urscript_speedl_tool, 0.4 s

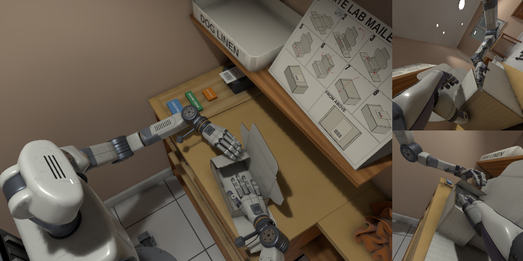R 79 1088 430, -25 88 40, -20 -45 87, 30, tips 57 103 74, 27 143 97, 4 153 102, -17 142 101, -40 123 85. L 52 992 592, 67 60 -44, -25 74 63, 81, tips 16 1 125, 21 -94 126, 4 -97 125, -12 -94 122, -28 -95 107. Base. Camera 1894, -6 81 58, 100 8 0

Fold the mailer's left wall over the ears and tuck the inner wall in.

speedl(in_tool([0.000, 0.000, 0.000, 0.00, 0.00, 0.00]), a=5) # right
rq_move(175) # right
set_thumb([-0.003, 0.001, 0.002]) # right
set_index([0.000, 0.000, 0.000]) # right
set_middle([0.000, 0.000, 0.000]) # right
set_ring([0.000, 0.000, 0.000]) # right
set_little([0.000, 0.000, 0.000]) # right
speedl(in_tool([0.004, 0.011, 0.013, -0.16, 0.01, 0.07]), a=5) # left
rq_move(62) # left
set_thumb([0.000, -0.007, -0.001]) # left
set_index([0.000, 0.004, 0.001]) # left
set_middle([0.000, 0.006, 0.000]) # left
set_ring([0.000, 0.006, 0.000]) # left
set_little([0.000, 0.004, 0.003]) # left
set_base([0.000, 0.000, 0.000])
